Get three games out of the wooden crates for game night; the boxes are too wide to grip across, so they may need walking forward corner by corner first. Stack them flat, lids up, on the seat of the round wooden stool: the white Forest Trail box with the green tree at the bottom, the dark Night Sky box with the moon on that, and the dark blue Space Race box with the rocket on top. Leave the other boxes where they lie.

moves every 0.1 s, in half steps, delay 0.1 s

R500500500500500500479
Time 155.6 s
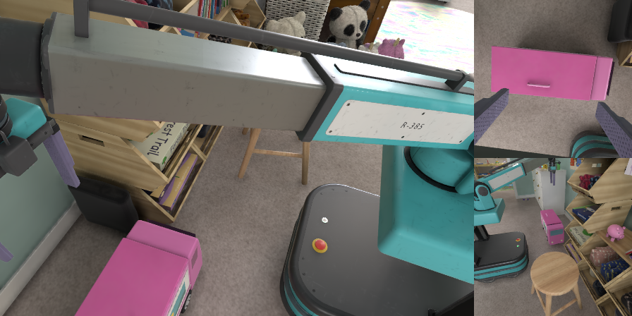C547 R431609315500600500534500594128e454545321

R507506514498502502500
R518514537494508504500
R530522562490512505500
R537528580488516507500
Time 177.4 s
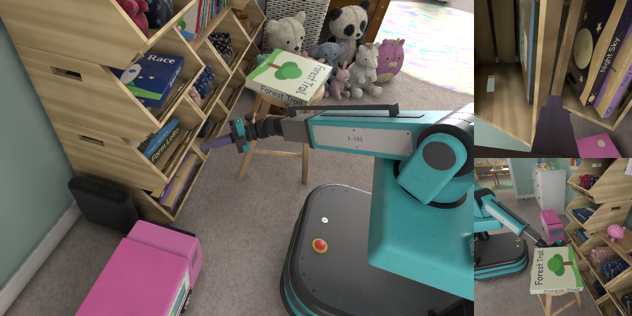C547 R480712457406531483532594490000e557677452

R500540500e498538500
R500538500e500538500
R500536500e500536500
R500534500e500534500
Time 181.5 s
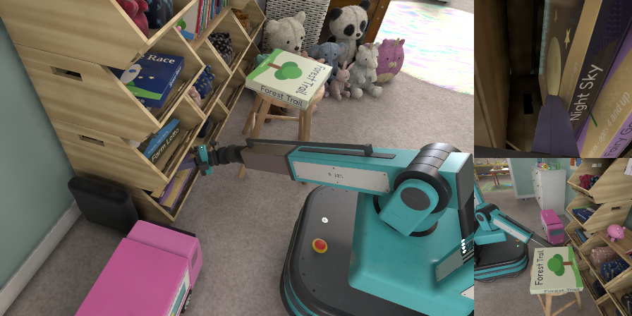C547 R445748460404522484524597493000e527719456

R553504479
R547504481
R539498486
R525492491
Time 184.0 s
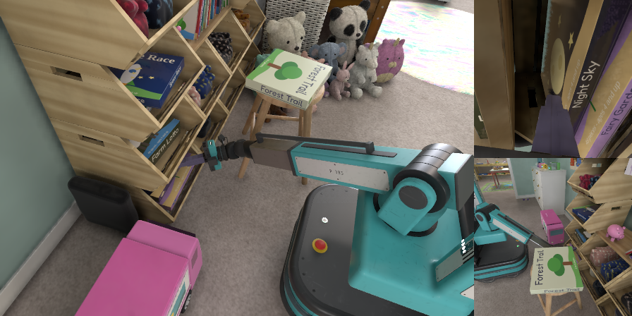C547 R451744462405525483526596492000e532714458

R454518497
R476518497
R494518498
R508512496
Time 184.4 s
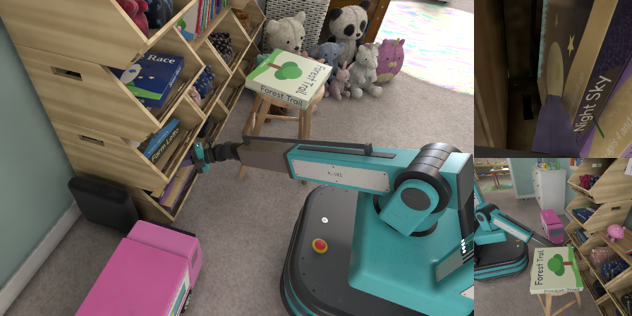C547 R440748462405525483526596492000e522718459

R514512495
R523512491
R525512489
R525512489
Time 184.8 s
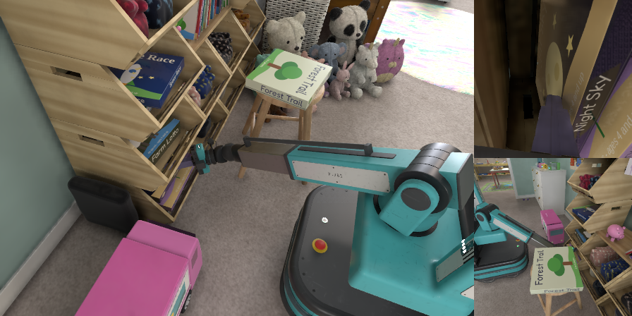C547 R442748461404523484525597492000e524719458

R523512489
R517512491
hold
hold
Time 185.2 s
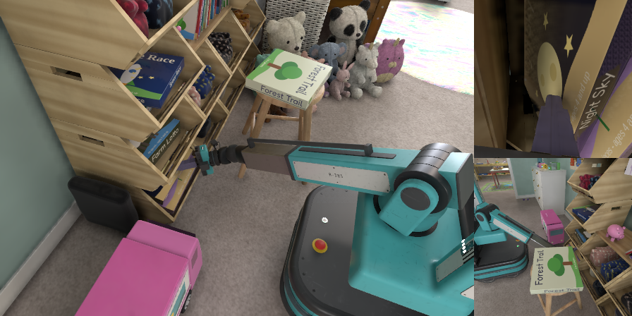C547 R445748460404523484525597492000e527719456

hold
R506514494
R508518494
R517520491
R523520489
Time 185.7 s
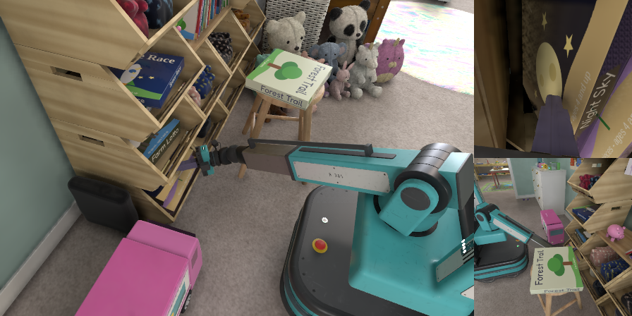C547 R446749460404523484524597492000e528719456

R522520493
R520522493
R514524495
hold
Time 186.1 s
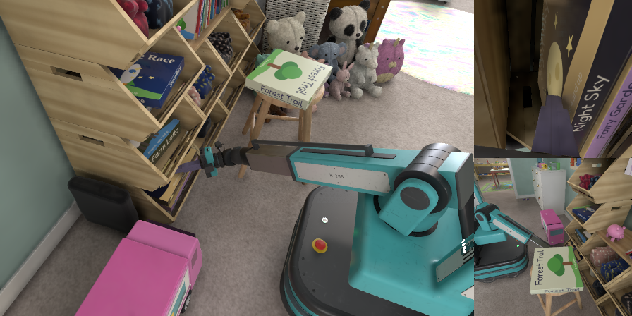C547 R450749458404522484524597492000e531719455

hold
hold
R512520495
R523520491
R529518488
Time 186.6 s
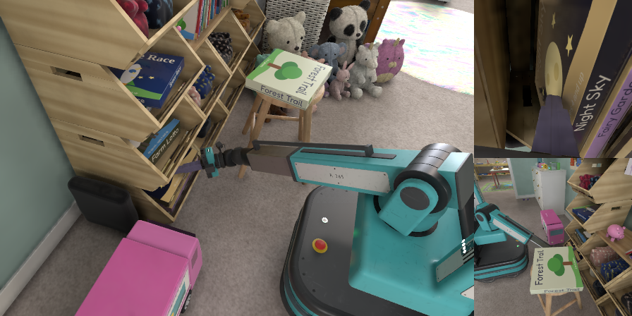C547 R451749458404522484524597492000e533720455

R529512488
R531508488
R531504488
R529506488
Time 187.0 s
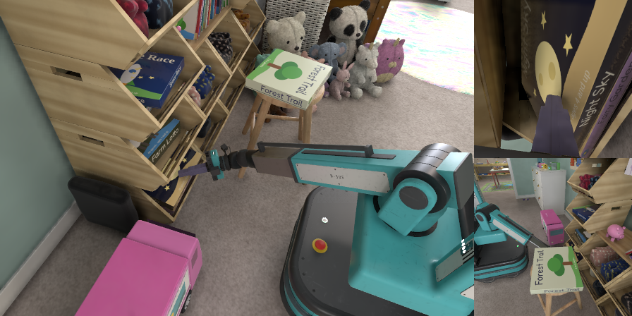C547 R457751456404524484525596492000e538719452

R525510489
R516504493
hold
hold
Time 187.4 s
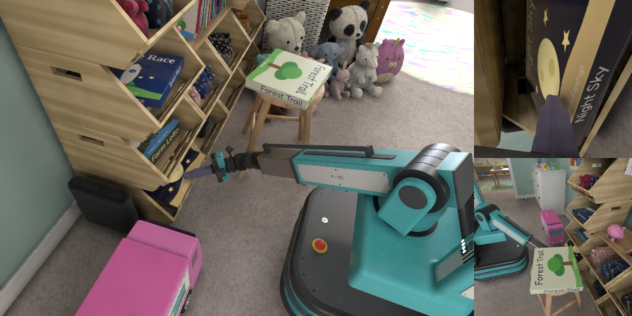C547 R462751454404524484526596492000e542719450

hold
R506508500498500494500
R510514499497500488500
R514514497497500486500
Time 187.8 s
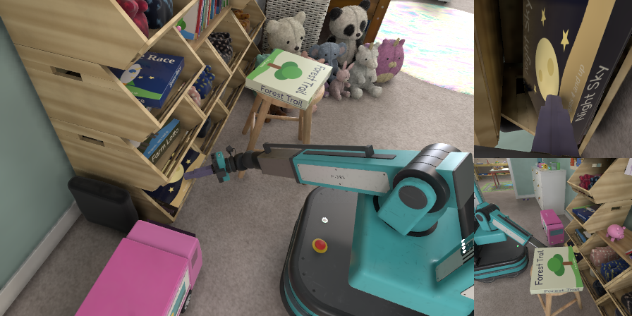C547 R463752453405527483528595491000e543719450

R516510497497500486500
R518506495497500490500
R516506497498500492500
R508498498
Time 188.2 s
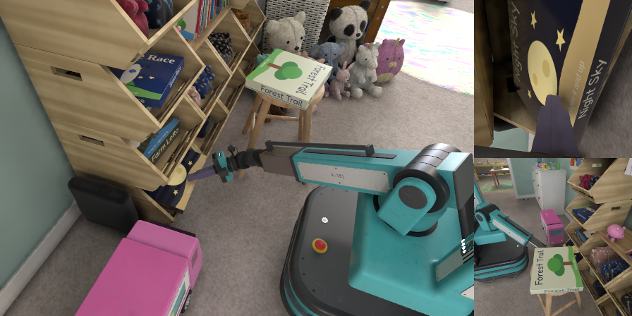C547 R466753453407533482536593489000e544715450

R500488500
R496482500
R496480502
R494480502
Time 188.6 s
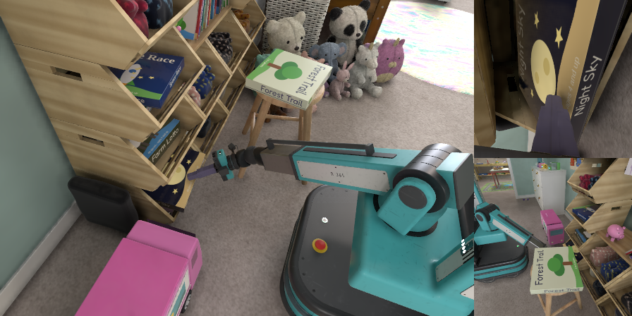C547 R466751452408535482537592489000e544712449

R496480502
R500480500
R510480501
R535486512
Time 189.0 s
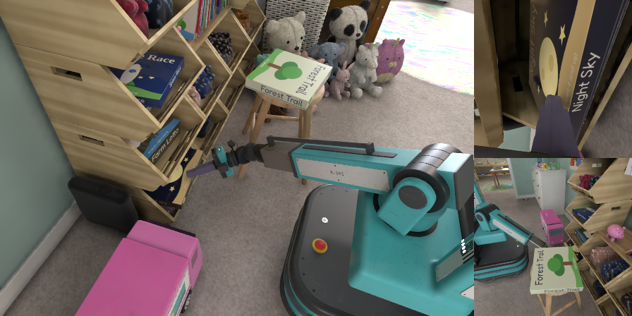C547 R466747453408535482538592489000e544708450

R561496524
R561500524
R543500517
R522500507
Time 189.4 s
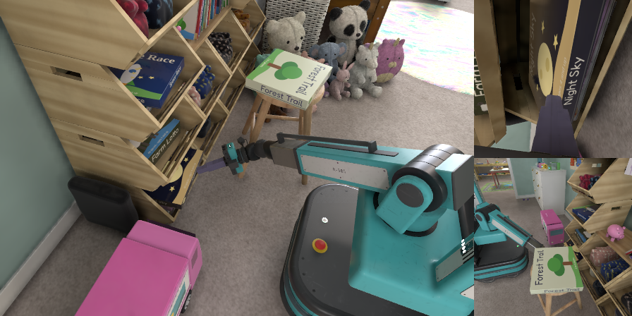C547 R477745457408535482537592489000e553707452

hold
hold
hold
R498508508500500500540
R495516518502500498540
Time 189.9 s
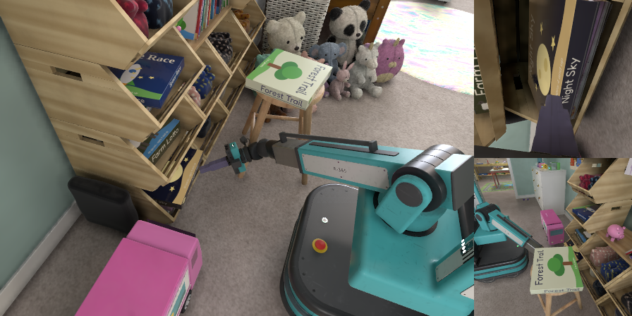C547 R478745457408535482537592489000e555707453

R493518522502500498540
R493516520502500498540
R493518520502500496540
R491518519502500496540
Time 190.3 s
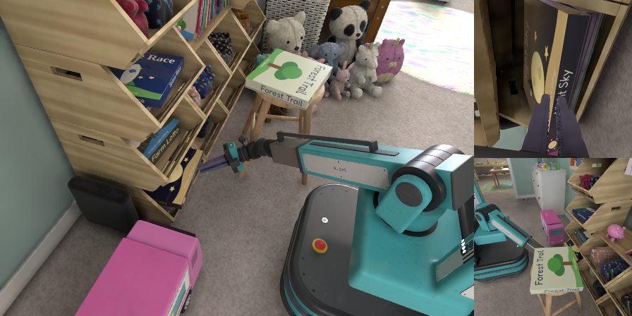C547 R477749462409537483539592491021e553709457

R481516511502500498530
R472516502
R468514500
R470514504
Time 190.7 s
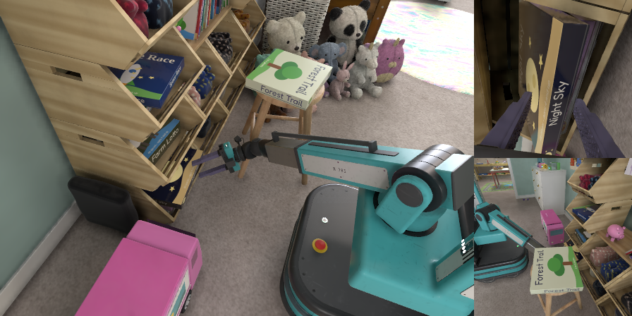C547 R473752464409538483540591492062e549712459

R472512506
R472512506
R474512506
R478508505500500502500
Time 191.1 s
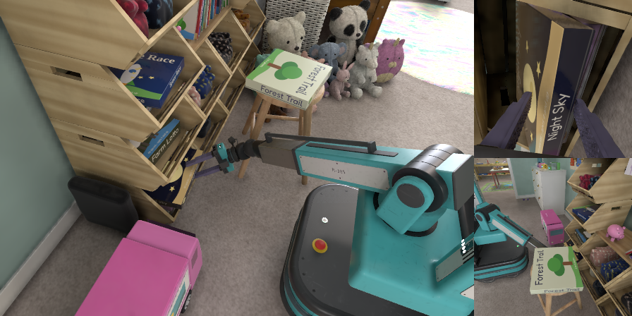C547 R466756465409538483540591492062e543715460

R486488503502500506500
R492470502503500514500
R498456500505500520500
R498450500505500524500
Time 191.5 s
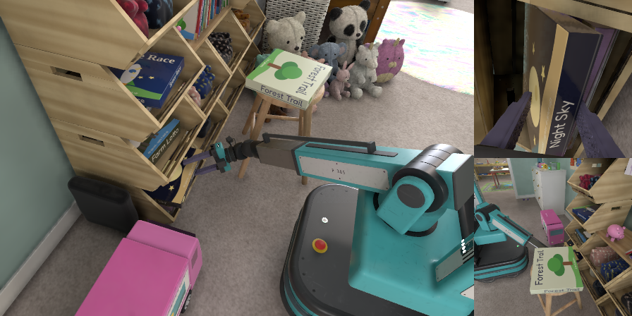C547 R463752465407532483534594493062e541716461

R498454500505500520500
R498468502503500514500
R500482502502500508500
R500494500
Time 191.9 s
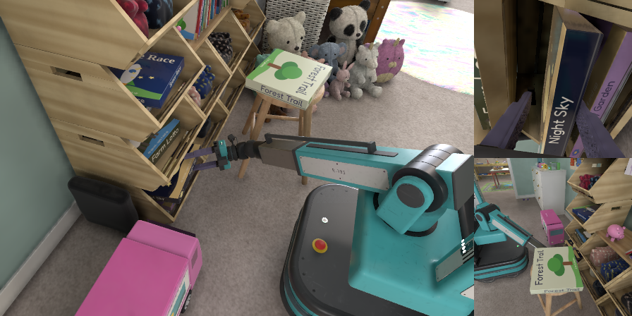C547 R463744466404521484522597496062e544716460

R500498500
hold
R500500500500500500468
hold
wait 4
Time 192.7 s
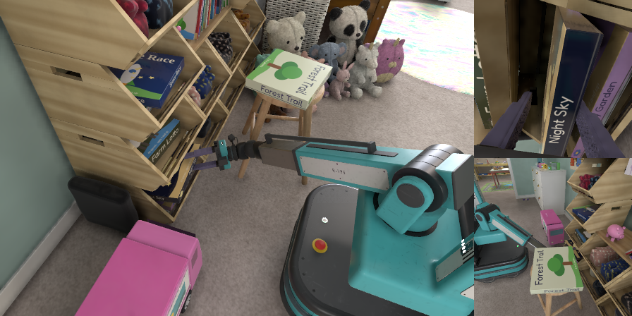C547 R463744466403520484521598496062e544716460

hold
hold
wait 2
R502496500500500500496
R518482493498504496500
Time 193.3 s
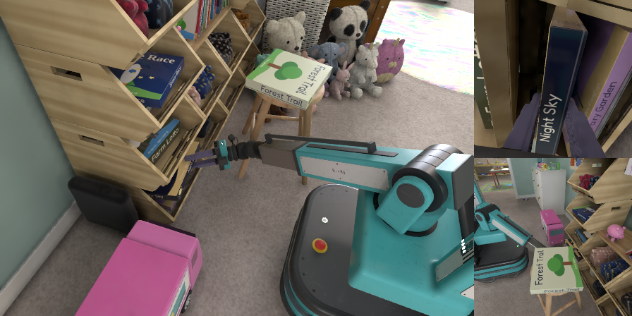C547 R463744466403520484520598496034e544716460

R537464486498506494500
R557446479497504490500
R569434478495502488500
R574428476493500482500
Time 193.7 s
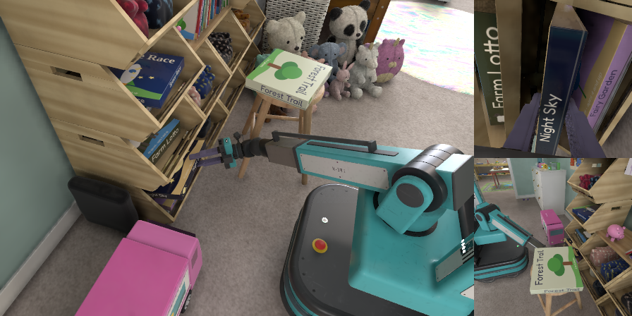C547 R471738463404526487527596494034e550706455

R571428478493500478500
R565430480492500473500
R557432483492498471500
R551438489490498471500
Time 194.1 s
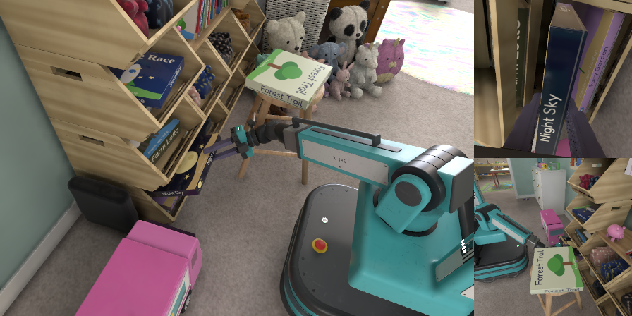C547 R484725459410541486543590490034e561682450

R546448495490498471500
R544458499492500471500
R546468501492502471500
R550484503490504469500
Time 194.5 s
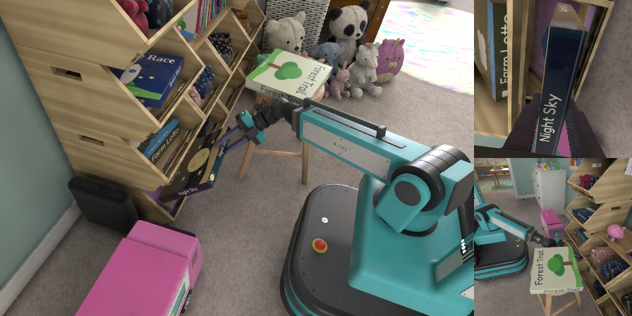C547 R496713457424562481564575485034e563661450

R554498505490504471500
R548506503491504477500
R538506500493504484500
R522504501496502492500
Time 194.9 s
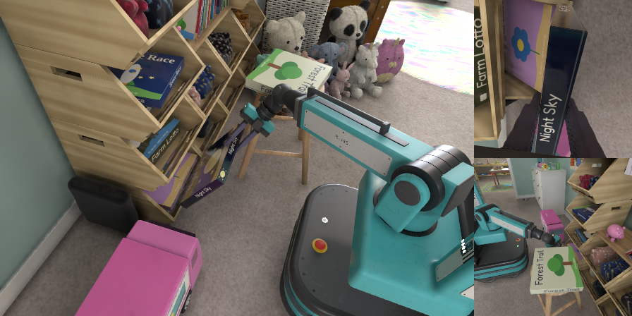C547 R508711458441578479581555478034e563652452

hold
R500498500
hold
R500498500498500502500
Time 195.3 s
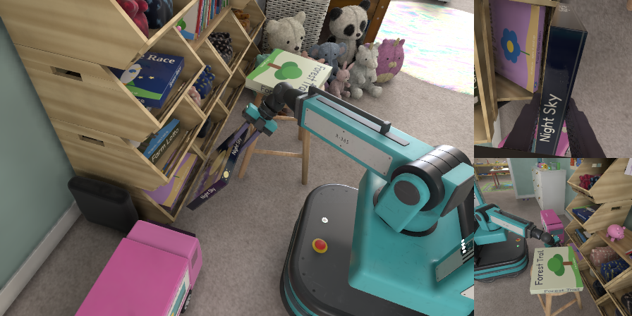C547 R511712458444580478583551477034e563651452

R500498500
R500496500
R500488500
R500476500e502480498
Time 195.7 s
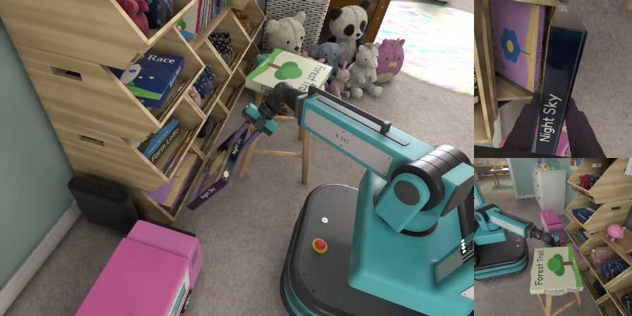C547 R511712458444580478583551477034e563651453

R500466500e500468500
R498458500e502460498
R500452500e502454500
R500442500e502446500
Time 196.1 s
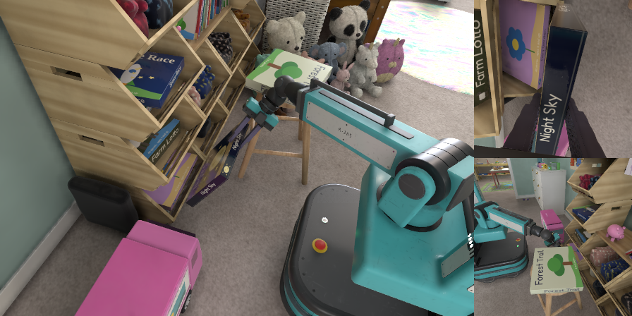C547 R511706458444580478583551477034e563645452

R500444500e502448500
R500448500e502452500
R500456500e502458500
R500454500e502456500
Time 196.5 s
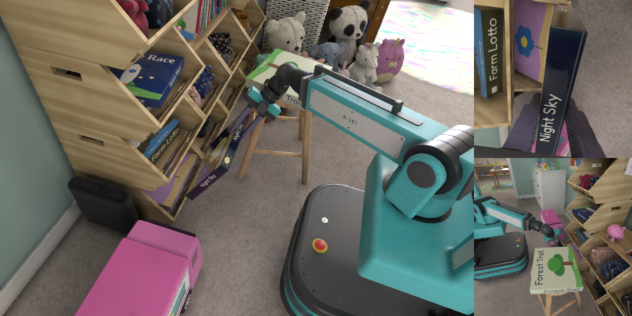C547 R511693458444580478583551477034e563634452

R500452500e502454500
R500452500e502454500
R500454500e502456500
R500450500e502454500
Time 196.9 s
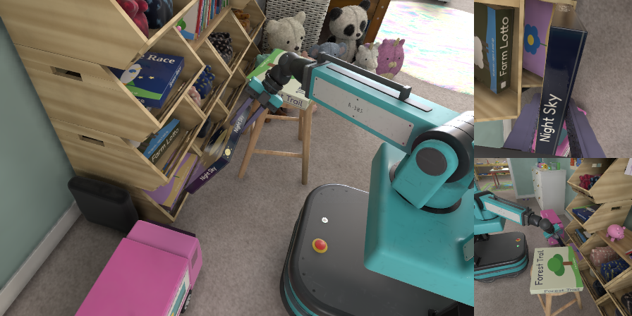C547 R511685458444580478583551477034e563624452

R500454500e502456500
R500456500e502458500
R500454500e502456500
R500452500e502454500
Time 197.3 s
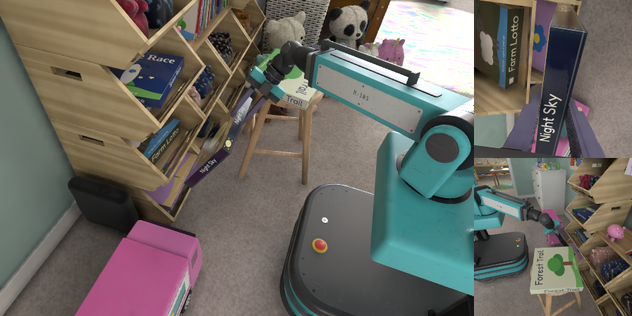C547 R511674458444580478583551477034e563615452

R500452500e502454500
R500452500e502454500
R500452500e502454500
R500454500e502456500
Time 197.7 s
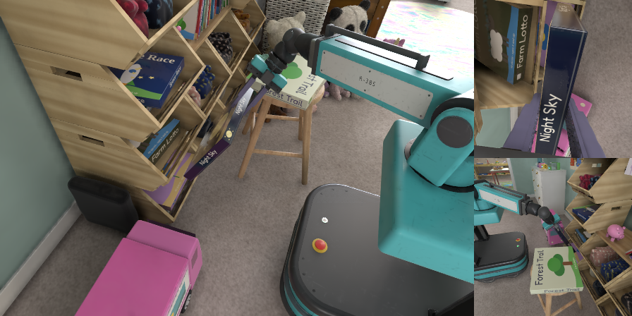C547 R511664458444580478583551477034e563605452

R500462500e502462500
R500474500e500474502
R500484500
hold
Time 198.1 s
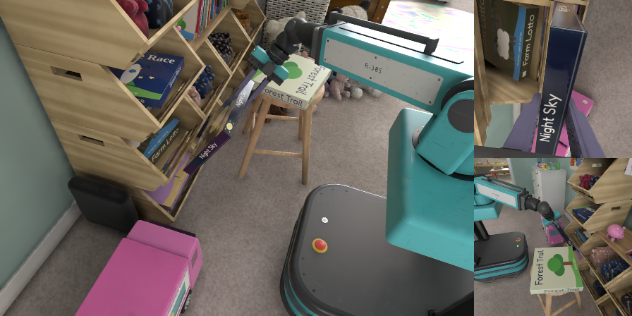C547 R511658458444580478583551477034e563597452

hold
hold
R505488516501498512500
R512480533505496522500
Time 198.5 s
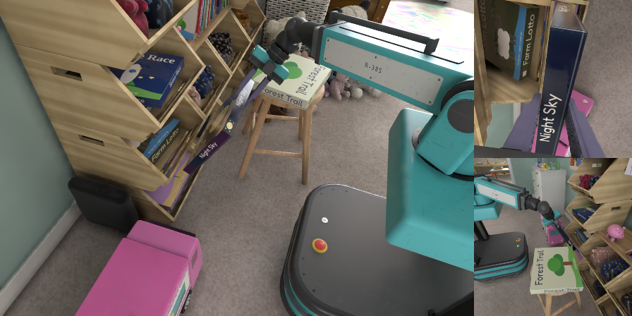C547 R511657458444580478582552477034e563597452

R521474551506496528500
R526470560508496533500
R530468566510494535500
R536468564510496537500
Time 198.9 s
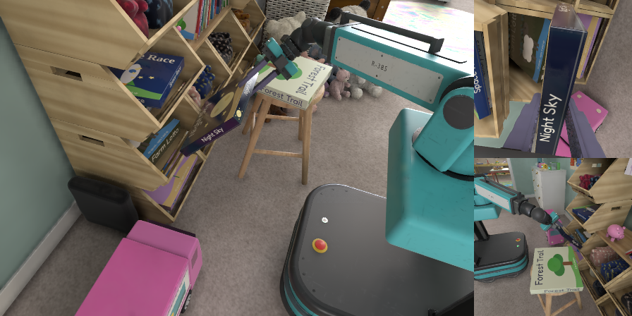C547 R515652467430569479572567482034e574599460

R544472563510498537500
R554478561510500537500
R567484556508504537500
R579488553508508537500
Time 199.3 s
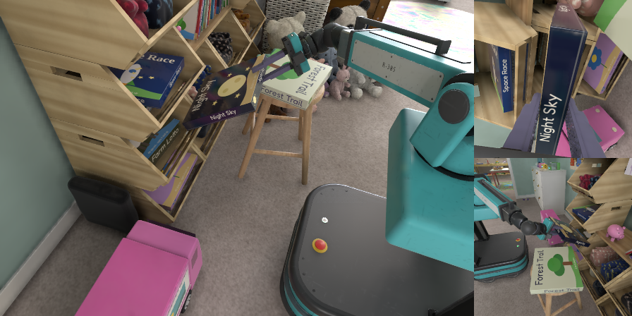C547 R524647481415549481551585489034e590606471

R589492549508510533500
R595494548508510531500
R600498544508512529500
R602500542507514524500
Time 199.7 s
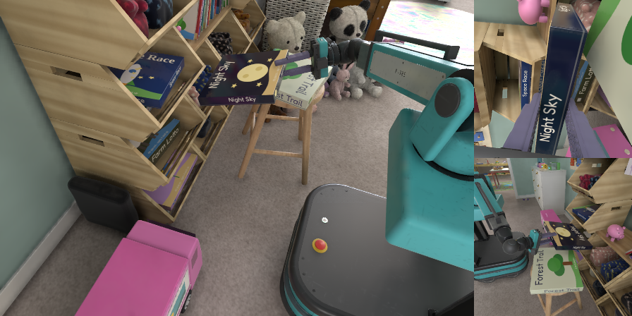C547 R543645492404528489528596492034e612618476

R602502540507514520500
R602504540507514518500
R602506540505514516500
R604510540503514514500
